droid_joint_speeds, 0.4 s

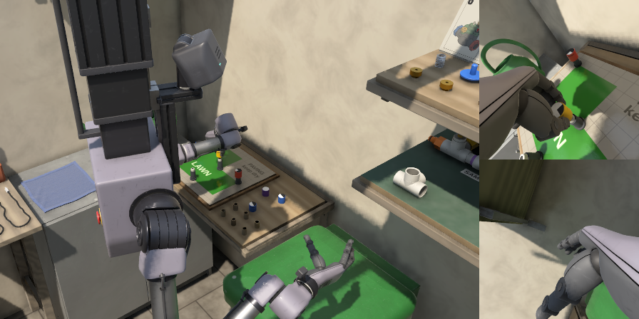R joints -12 26 134 56 -27 82, 479 -197 371, 36 91 21, 93 -32 -19, 96, tips 15 -12 123, 26 105 124, 5 106 125, -16 106 122, -40 102 103. L joints 14 39 73 1 -88 87, 426 670 123, 0 0 -100, 12 -99 0, 20, tips 15 -30 123, 22 -65 125, 5 -65 125, -12 -43 56, -28 -40 51. Torso joints 589. Base. Camera -83 -1152 1385, 26 78 -57, 95 -31 0

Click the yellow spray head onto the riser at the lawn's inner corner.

[0.00, 0.01, 0.00, 0.00, 0.00, 0.00, 0.00, 0.000, 0.000, 0.000, 0.000, 0.000, 0.000, 0.000, 0.000, 0.000, 0.000, 0.000, 0.000, 0.000, 0.000, 0.000, 0.01, -0.09, -0.19, -0.09, 0.18, 0.01, 0.95, 0.000, 0.000, 0.000, 0.000, 0.000, 0.000, 0.000, 0.000, 0.000, 0.000, 0.000, 0.000, 0.000, 0.000, 0.000, 0.000, 0.000, 0.000, 0.000]
